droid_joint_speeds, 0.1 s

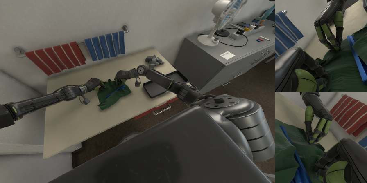R joints 31 33 -40 87 86 -43 -49, 530 -84 795, 21 37 -90, 44 79 43, 0, tips 15 45 123, 22 51 126, 4 48 125, -12 47 122, -28 49 110. L joints 81 32 -119 82 39 10 41, 542 25 796, 20 -38 -90, -41 80 -43, 0, tips 15 -45 123, 22 -51 126, 4 -48 125, -12 -47 122, -27 -49 109. Torso joints 393. Base. Head -26 57. Camera 86 -31 1348, 48 -23 -84, -44 -90 0

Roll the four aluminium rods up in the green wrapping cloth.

[-0.01, 0.00, 0.00, -0.01, 0.00, 0.00, -0.02, 1.00, 0.000, 0.000, 0.000, 0.000, 0.000, 0.000, 0.000, 0.000, 0.000, 0.000, 0.000, 0.000, 0.000, 0.000, 0.000, 0.00, 0.00, 0.00, 0.00, 0.00, 0.00, 0.00, 1.00, 0.000, 0.000, 0.000, 0.000, 0.000, 0.000, 0.000, 0.000, 0.000, 0.000, 0.000, 0.000, 0.000, 0.000, 0.000, 0.000, 0.000, 0.000, 0.00, 0.00, 0.00]
